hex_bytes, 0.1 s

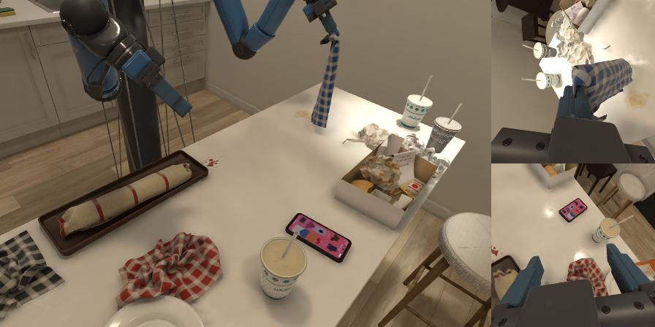R -103 322 570, 73 67 -10, 26 -42 -87, 94. L 318 294 1072, 61 73 -30, -73 67 14, 4. Base. Camera 1560, 6 63 78, 100 -9 0

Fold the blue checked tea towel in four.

8008008008008008000087327F57E981A7AD7A5F9F800800800
